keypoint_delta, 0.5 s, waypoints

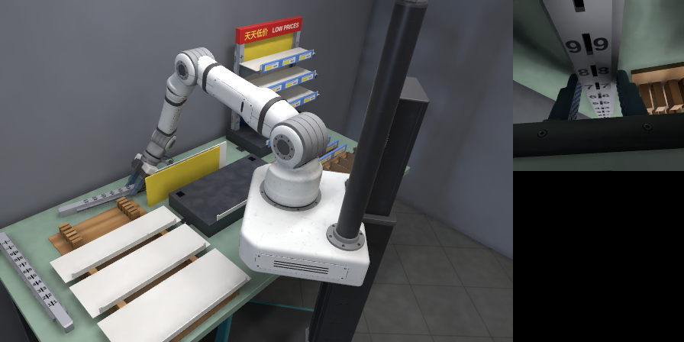R -387 923 1170, -50 78 -37, 59 -1 -81, 38. Base. Camera 937, 5 57 82, 100 -8 0

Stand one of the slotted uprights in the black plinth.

R499415516530508481487511543 B500500500
